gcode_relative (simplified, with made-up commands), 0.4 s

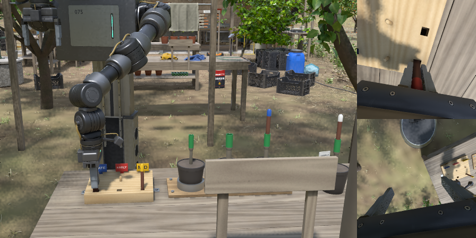R 370 -116 487, 0 0 -100, 0 100 0, 110. L 623 146 62, 0 3 -100, 98 20 0, 17. Base. Camera 1736 555 588, -96 -12 -26, -13 99 0

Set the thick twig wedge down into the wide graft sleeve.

T2 G91 G1 X-2.1 Y4.3 Z73.8 A0.0 B0.0 C0.0 S13.7
